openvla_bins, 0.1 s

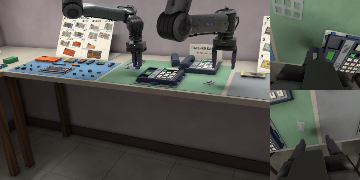R 395 -110 1264, 5 92 38, 91 11 -40, 71. L 13 -136 1502, 7 92 38, 90 10 -41, 17. Base. Camera 494, -6 -93 -38

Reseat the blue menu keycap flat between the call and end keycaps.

128 128 128 128 128 128 193 145 126 118 130 129 126 35 128 128 128
